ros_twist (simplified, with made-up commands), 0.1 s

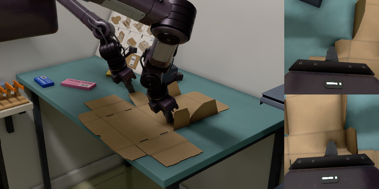R 516 -63 18, 43 8 -90, 0 -100 -9, 0. L 516 189 39, 42 1 -91, 1 -100 -1, 0. Base. Camera -221 -1006 635, 50 77 -40, 83 -56 -2

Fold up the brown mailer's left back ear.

right_twist: {linear: {x: 0.000, y: 0.000, z: 0.000}, angular: {x: 0.00, y: 0.00, z: 0.00}}
right_gripper: {position: 0.000}
left_twist: {linear: {x: -0.003, y: -0.118, z: 0.076}, angular: {x: 0.00, y: 0.00, z: 0.00}}
left_gripper: {position: 0.001}
cmd_vel: {linear: {x: 0.000, y: 0.000}, angular: {z: 0.00}}
